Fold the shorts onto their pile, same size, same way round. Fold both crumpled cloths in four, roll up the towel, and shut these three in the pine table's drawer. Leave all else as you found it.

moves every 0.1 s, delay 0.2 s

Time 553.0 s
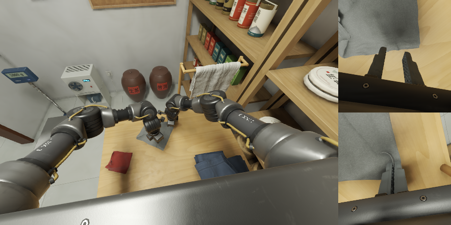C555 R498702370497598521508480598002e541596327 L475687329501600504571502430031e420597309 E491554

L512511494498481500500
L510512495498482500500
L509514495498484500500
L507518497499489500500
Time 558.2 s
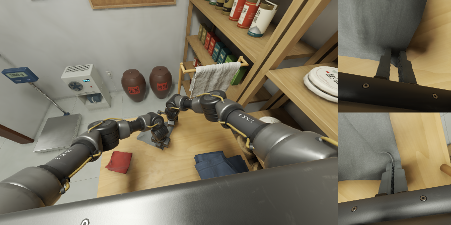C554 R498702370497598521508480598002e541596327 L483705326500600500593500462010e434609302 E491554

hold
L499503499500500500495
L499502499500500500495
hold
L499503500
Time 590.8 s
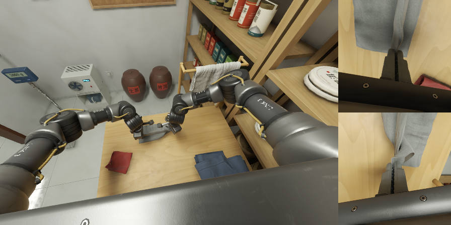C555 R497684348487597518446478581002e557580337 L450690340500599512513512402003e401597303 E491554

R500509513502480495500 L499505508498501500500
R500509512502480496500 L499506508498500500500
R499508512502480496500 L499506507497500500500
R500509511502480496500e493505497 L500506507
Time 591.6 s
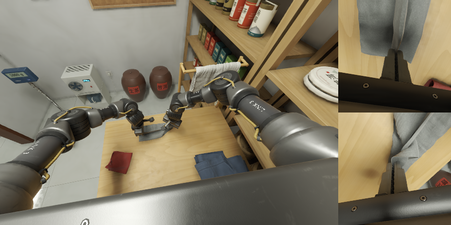C555 R497691357488598516411483542002e550581336 L449695346499600506511506401003e408597306 E491554

R499513510501480496500e492513493 L500509506498500500500
R499514508501480496500e492515492 L499510506498500500500
R499514508502481497500e491514493 L500510506498501500500
R500514507502483497500e491512493 L500509505498501500500
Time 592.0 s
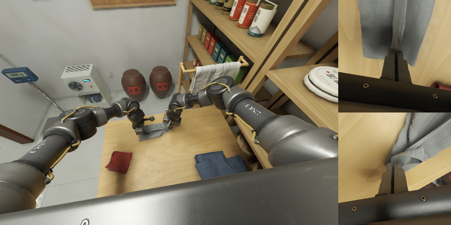C555 R497696361489598515402487516002e547585334 L449698348499600503511503401003e414598307 E491554

R500512506502485497500e492510493 L500507504
R500508504501489498500e494508495 L499506503499500500500
R500505503501492499500e496506497 L499504502
R500503501e498504498
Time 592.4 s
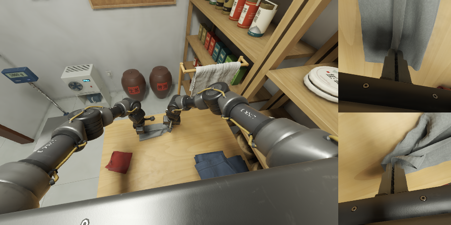C555 R497701363490598514401491495002e543590331 L449701350500600501510501401003e420599307 E491554

L500501500
hold
hold
hold
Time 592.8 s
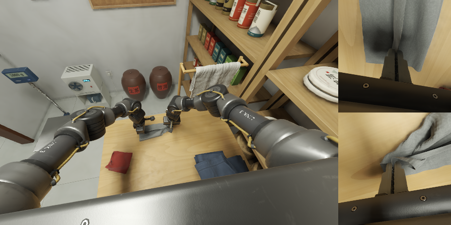C555 R497703364490598515401491490002e543592330 L449702351500600500510500401003e422599308 E491554

R500499500500502500500
R500497500499505500500 L500499499
R500494500499509501500 L500497499
R500492499499512502500 L500495499501500500500
R500490498499516503500 L499494498502500500500
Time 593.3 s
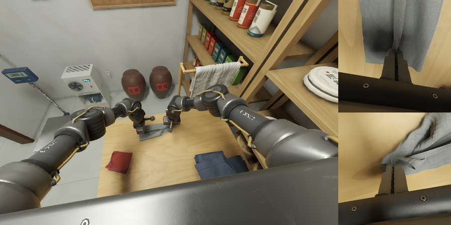C555 R497702364490598514401491494002e543592330 L449702350500600500510500401003e421599308 E491554

R500489497499519503500 L500493497
R500488497499520504500 L500492496502499500500
R501488496498520504500 L500492496
R501489495498521504500 L500492495502500500500
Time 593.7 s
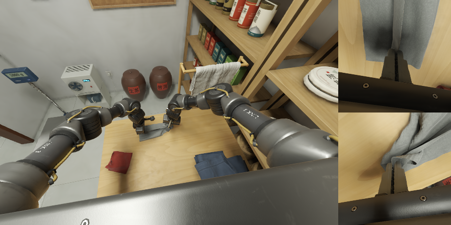C555 R497699363490598515401488512002e547591331 L449700350500600502510502401003e418599307 E491554

R501489495498521503500 L500493495502500500500
R500490494498521503500 L500493495
R500490495499521503500 L500494495501499500500
R501491494499521504500 L500494495502499500500
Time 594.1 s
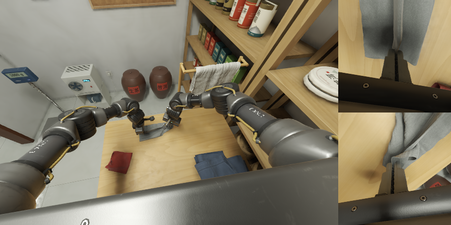C555 R497694361489598516409483538002e552591332 L449697348500600505511505401003e412598306 E491554

R501491494498521504500 L501494494
R501490493498521504500 L500493494502500500500
R500490492498520504500 L500493493502500500500
R501491490498520504500 L500493492503500500500
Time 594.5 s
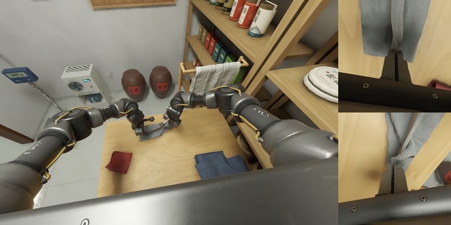C555 R497690359488598517426480564002e557592332 L450694346500600507512507401003e408598306 E491554

R501491489498521504500e510502499 L500494491503500500500e488497498
R500491489498521504500 L500494492503499500500
R501491488498521504500 L500494492
R501493488498521504500 L500494491502499500500
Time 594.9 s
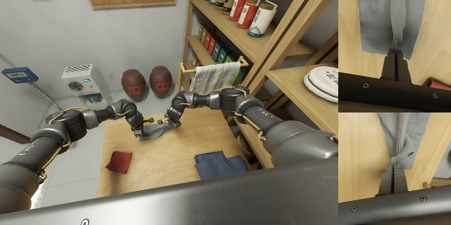C555 R497687356487598518444478580002e560593331 L450692344500599511512511401003e404597305 E491554

R501494487498520504500 L501495490502500500500
R500495487498520504500 L500496491503500500500
R501495487498521505500 L500497491503500500500
R501497487498521505500 L500498491503500500500
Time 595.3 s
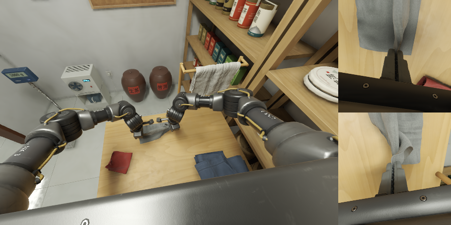C555 R497684351487597519469478593002e563595330 L450690340500599514513514402003e400597303 E491554

R501498488498520505500 L501499490502500500500
R500500487498520505500 L501500491502499500500
R501501487498521505500 L501500491503499500500
R500501486498520505500e506509494 L501500491
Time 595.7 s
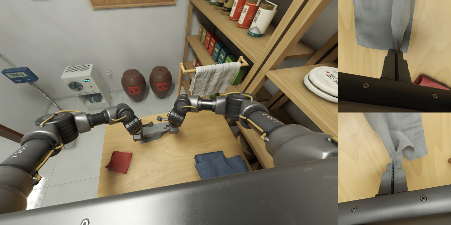C555 R497683346486597520497480598002e567599328 L450689337500598517513517402003e398598302 E491554

R501500486498520506500 L501500491503500500500
R500500486498520506500 L500500491503500500500
R501501486498520506500 L500500491503499500500
R501502486498521506500 L501500490503499500500
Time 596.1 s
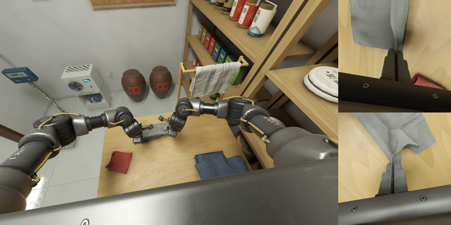C555 R498683341485597521524483595002e569602325 L450689334500598521514520403003e396599300 E491554

R501502486499521506500 L501500490
R501501485498520505500 L501500490503500500500
R501501485498520505500 L501499491503500499500
R501502485498520506500 L500500491503500500500
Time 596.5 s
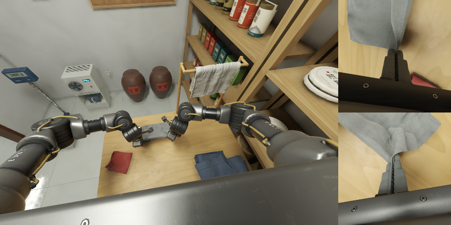C555 R498683336483596523550488586002e572607321 L450689330500597524515524404003e394600298 E491554

R501503485498521506500 L500501491502499500500
R501504485497520506500 L501502490502499500500
R501505485497520506500e504511489 L501503490502499499500
R501506485497520506500e505511488 L501503491503500500500
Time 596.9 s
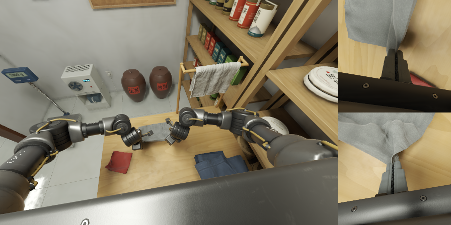C555 R499684331482595525572495570002e573612317 L451689327500596528515527405003e392602296 E491554

R501508485497520506500e505513486 L500504491
R501509485497520506500e506515484 L501505490502500500500
R501509485498519506500e507515484 L500506491502499500500
R501508486498518506500 L501505492502499500500
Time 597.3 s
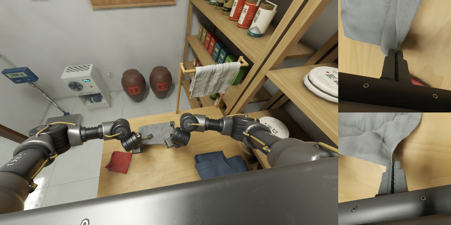C555 R499686325482595526588504548002e575617312 L451691323500595530516530406003e391604294 E491554

R501507488498515505500 L500504493502499500500
R501506492498511504500 L500504494
R501504495499507502500 L500503496501500500500
R500502497499504501500
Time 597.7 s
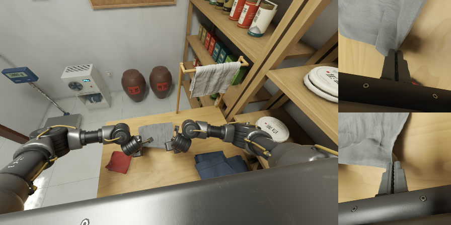C555 R499689320481594528596512526002e577622306 L451692320500594533517532407003e390606292 E491554

hold
hold
hold
R500498502 L500498501
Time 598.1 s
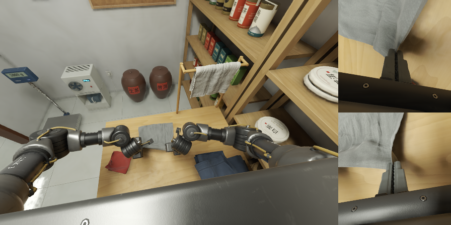C555 R499691318481594527597514519002e577623304 L451693319500594533517533407003e390607291 E491554

R500496505 L500497503499500499500
R500492508499500499500 L500494506
R500490511498501499500 L500493508498500500500
R500487515497501498500 L501492510497500500500
R501487518496501498500e488483521 L501492513496500500500
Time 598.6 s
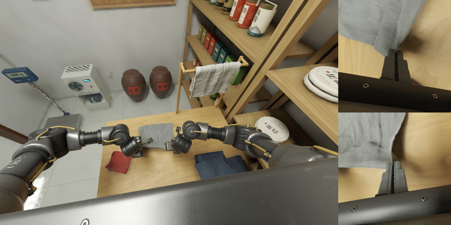C555 R499689320481594527597514519002e577623305 L451692320500595533517532407003e390606292 E491554

R500488521496500497500e489477528 L500493515495500500500
R500491522495500497500e491473529 L499495516495500500500
R499493523495500498500e491474526 L499496516495501500500
R499494524494500498500e492473524 L499497517495501500500
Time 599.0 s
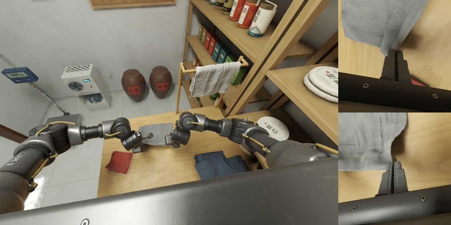C555 R499684326484596523598512518002e573617312 L451689324500596528517528405003e392603295 E491554

R499495524495500498500e492475522 L499498517494501500500
R499496524495500498500e491479517 L499498517494501500500
R500500523495500499500 L499499516495501500500
R500503523495500499500 L499502515495500500500
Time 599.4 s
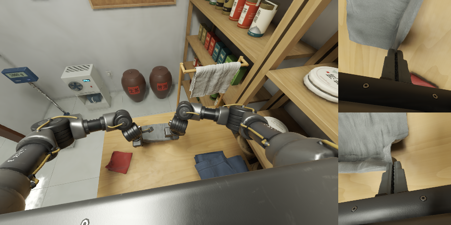C555 R499682335487598516598511518002e569608321 L451688331501598521516521404003e394600299 E491554

R501508522496499499500 L499505515495500500500
R500511521496500500500 L500507515495500500500
R500516520496500500500 L500509515495500500500
R500518519496500500500 L500511514495500500500
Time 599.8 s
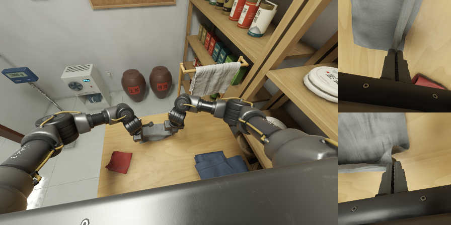C555 R499683344488599510598510517002e566603325 L451689337501599514515514402003e398598302 E491554

R500519517 L499511513496500500500
R501519516498500499500 L499512512496500501500
R500519514498500499500 L499513511496500501500
R500520513498500500500 L501514511496500500500
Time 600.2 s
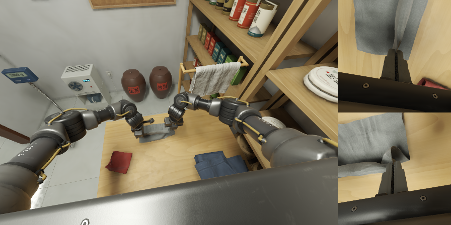C555 R499690351488599505598511517002e561603325 L450693342501600508515507401003e405598304 E491554

R500519510498500500500 L500515509497500500500
R501518508 L500514507497500500500
R500513505499500499500 L500510505
R500509503 L500506504499500500500
